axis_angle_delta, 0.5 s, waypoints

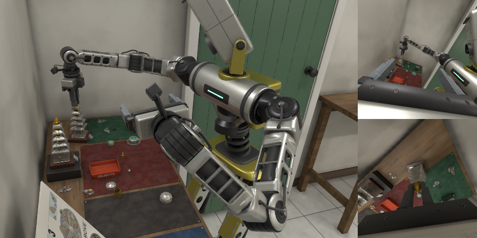R 395 -558 182, -2 0 -100, -67 -74 1, 19. L 419 89 441, -25 -97 -7, -96 24 12, 110. Base. Camera 763 656 750, -54 -70 -46, -81 59 6

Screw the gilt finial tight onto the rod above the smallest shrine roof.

right position: 0.0 0.0 -0.4; rotation: -0.02 0.01 -1.00 63.2; gripper: 0.0
left position: 0.0 -0.1 0.0
base: 0.0 0.0 0.0
